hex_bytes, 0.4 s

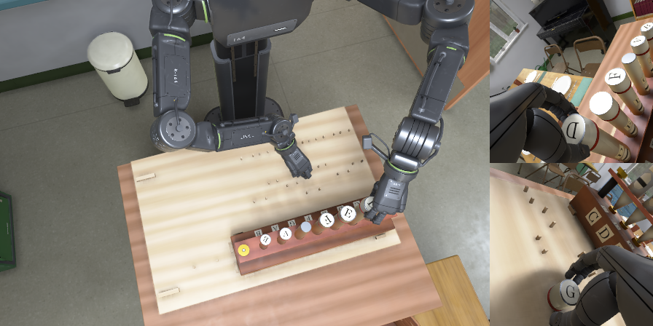R 159 1098 369, 0 100 0, 72 0 -69, 44, tips 13 11 104, 20 68 105, 6 68 105, -8 34 55, -18 33 50. L 283 821 186, 0 100 1, 24 -1 97, 31, tips 12 -17 104, 20 -62 105, 5 -61 105, -9 -36 47, -18 -35 43. Base. Camera 1133, -1 94 33, 100 1 0

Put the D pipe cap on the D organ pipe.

7FC80380280080080073D8008008008008008008008008008008008008008008007FB7FF8A8809807802CC1800800800800800800800800800800800800800800800800800800
